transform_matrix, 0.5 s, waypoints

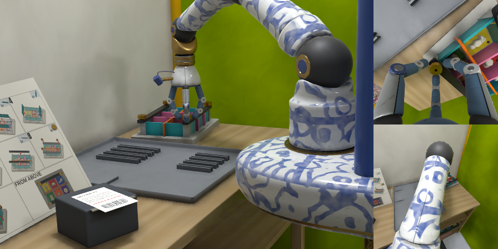R 553 -343 883, 0 1 -100, 43 -90 -1, 36, tips 0 -26 146, 23 13 146, -22 13 146. Base. Camera -246 1245 1286, 44 -87 -24, -90 -44 -4
matrix: 0.903 0.430 0.001 0.553 0.430 -0.903 0.006 -0.343 0.004 -0.005 -1.000 0.883; gripper: 0.036; thumb: 0.000 -0.026 0.146; index: 0.023 0.013 0.146; middle: -0.022 0.013 0.146
base: 0.000 0.000 0.000

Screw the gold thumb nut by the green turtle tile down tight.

matrix: 0.058 0.998 0.000 0.553 0.998 -0.058 0.002 -0.343 0.002 0.000 -1.000 0.883; thumb: 0.000 -0.025 0.147
